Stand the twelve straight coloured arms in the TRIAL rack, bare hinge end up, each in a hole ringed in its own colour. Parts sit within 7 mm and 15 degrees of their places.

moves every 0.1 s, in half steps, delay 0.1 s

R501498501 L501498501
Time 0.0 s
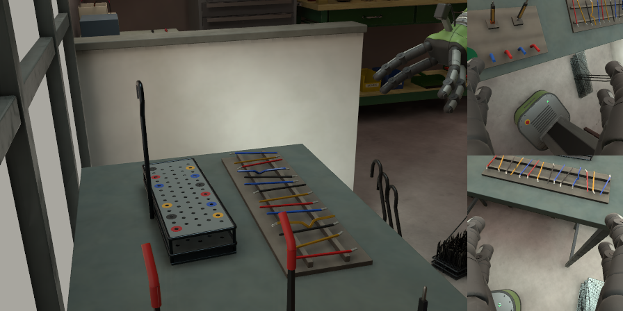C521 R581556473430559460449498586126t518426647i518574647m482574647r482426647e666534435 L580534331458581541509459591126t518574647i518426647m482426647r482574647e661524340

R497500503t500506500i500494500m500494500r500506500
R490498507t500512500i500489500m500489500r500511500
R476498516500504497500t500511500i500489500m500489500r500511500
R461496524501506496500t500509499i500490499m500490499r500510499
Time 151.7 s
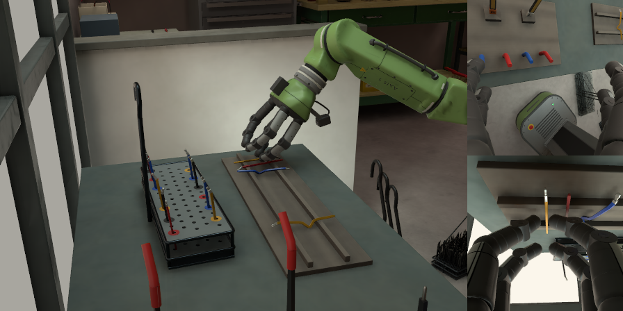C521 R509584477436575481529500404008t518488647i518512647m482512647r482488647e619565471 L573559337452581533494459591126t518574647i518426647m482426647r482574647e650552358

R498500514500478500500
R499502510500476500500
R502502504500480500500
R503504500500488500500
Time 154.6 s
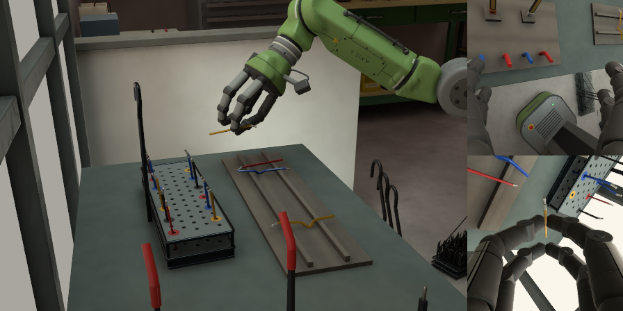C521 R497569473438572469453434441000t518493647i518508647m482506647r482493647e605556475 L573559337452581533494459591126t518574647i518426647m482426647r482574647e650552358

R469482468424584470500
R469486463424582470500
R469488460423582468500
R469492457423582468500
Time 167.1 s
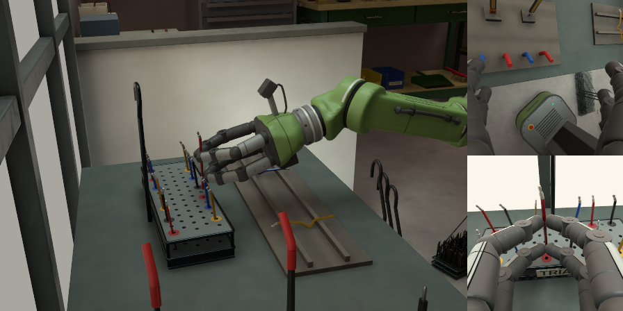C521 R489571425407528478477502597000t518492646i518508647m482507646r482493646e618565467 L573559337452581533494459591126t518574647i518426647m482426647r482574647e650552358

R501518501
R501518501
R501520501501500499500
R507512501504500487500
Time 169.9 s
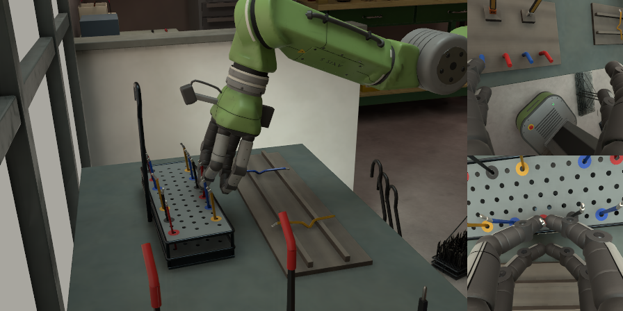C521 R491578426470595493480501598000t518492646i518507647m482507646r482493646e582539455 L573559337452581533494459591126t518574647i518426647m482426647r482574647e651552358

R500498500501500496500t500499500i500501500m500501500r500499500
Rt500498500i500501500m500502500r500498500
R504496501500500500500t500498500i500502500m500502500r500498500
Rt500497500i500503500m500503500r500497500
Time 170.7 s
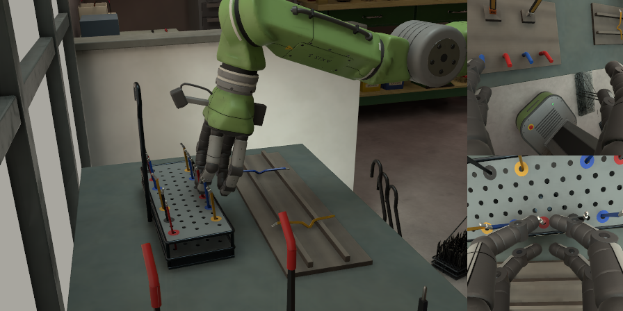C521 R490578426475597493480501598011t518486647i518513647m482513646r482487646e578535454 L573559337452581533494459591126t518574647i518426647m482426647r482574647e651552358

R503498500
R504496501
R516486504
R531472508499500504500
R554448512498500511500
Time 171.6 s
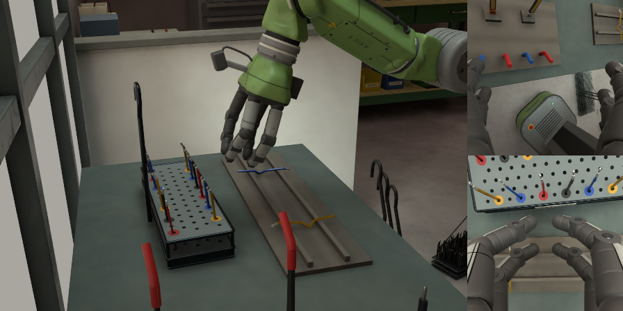C521 R503565429460591491479501598019t518482647i518517647m482517646r482483646e594540458 L573559337452581533494459591126t518574647i518426647m482426647r482574647e651551359

R531472508498498520500t500485500i500517500m500516500r500483500
R513488504t500490500
R504496501500500503500
R500498500
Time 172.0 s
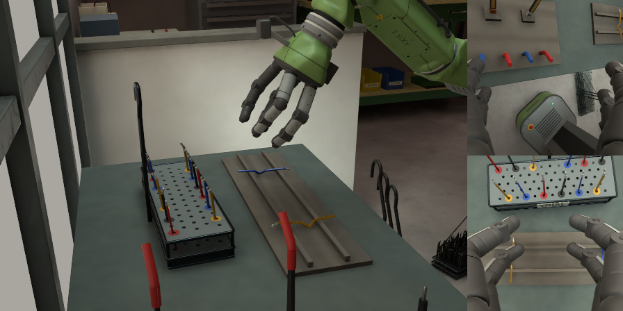C521 R510557430446583488477500597056t518464647i518536647m482535646r482464647e605545462 L573559337452581533494459591126t518574647i518426647m482426647r482574647e651551358

hold
hold
hold
hold
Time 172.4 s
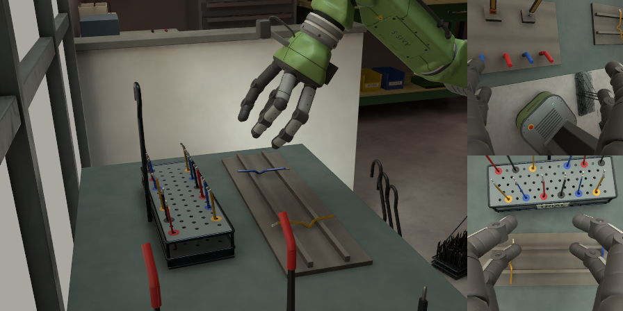C521 R509557430445583488478500598060t518462647i518538647m482537646r482462646e605545462 L573559337452581533494459591126t518574647i518426647m482426647r482574647e651552359

hold
hold
hold
hold
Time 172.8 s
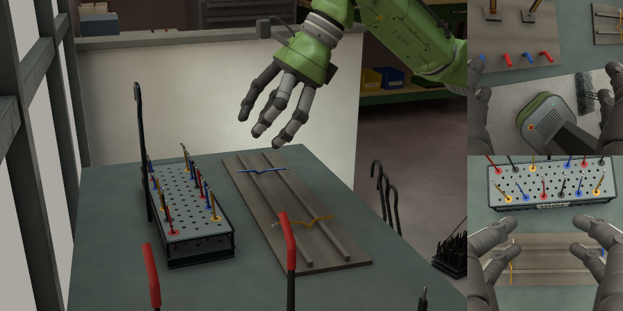C521 R509557430445583488478500598060t518462647i518538647m482537646r482462646e605545462 L573559337452581533494459591126t518574647i518426647m482426647r482574647e651552359

hold
hold
hold
hold
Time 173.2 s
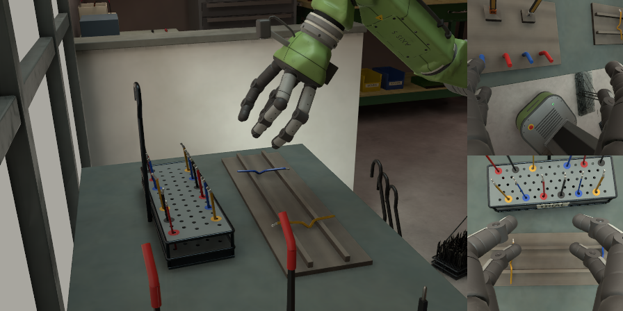C521 R509557430445583488478500598060t518462647i518538647m482537646r482462646e605545462 L573559337452581533494459591126t518574647i518426647m482426647r482574647e651552359

done
